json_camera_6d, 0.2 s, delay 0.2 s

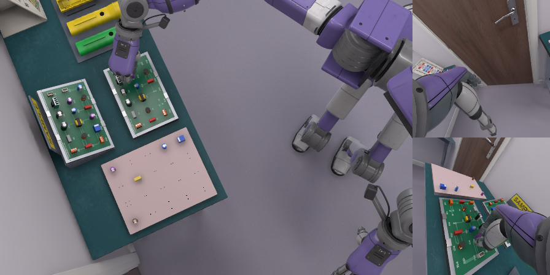R -204 -173 1272, -3 25 97, -35 90 -24, 1, tips 15 36 124, 16 60 125, 6 44 68, -10 41 60. L 308 253 1002, -1 20 98, 53 -83 18, 96, tips 15 12 123, 21 -106 124, 4 -106 125, -13 -107 122. Base. Camera 2048, 2 -21 -98
{"right": {"position": [-0.204, -0.173, 1.272], "rotation": [0.935, 0.351, -0.059, -0.354, 0.904, -0.240], "gripper": 0.001, "thumb": [0.015, 0.036, 0.124], "index": [0.016, 0.060, 0.125], "middle": [0.006, 0.044, 0.068], "ring": [-0.010, 0.041, 0.060]}, "left": {"position": [0.308, 0.253, 1.002], "rotation": [-0.851, -0.517, 0.097, 0.526, -0.831, 0.180], "gripper": 0.096, "thumb": [0.015, 0.012, 0.123], "index": [0.021, -0.106, 0.124], "middle": [0.004, -0.106, 0.125], "ring": [-0.013, -0.107, 0.122]}, "base": [0.000, 0.000, 0.000]}

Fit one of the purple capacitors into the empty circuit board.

{"right": {"position": [-0.205, -0.172, 1.278], "rotation": [0.934, 0.353, -0.057, -0.356, 0.904, -0.239], "gripper": 0.000, "thumb": [0.016, 0.041, 0.123], "index": [0.016, 0.056, 0.124], "middle": [0.006, 0.044, 0.068], "ring": [-0.010, 0.041, 0.060]}, "left": {"position": [0.309, 0.253, 1.003], "rotation": [-0.851, -0.517, 0.097, 0.526, -0.831, 0.180], "gripper": 0.096, "thumb": [0.015, 0.012, 0.123], "index": [0.021, -0.106, 0.124], "middle": [0.004, -0.106, 0.125], "ring": [-0.013, -0.107, 0.122]}, "base": [0.000, 0.000, 0.000]}
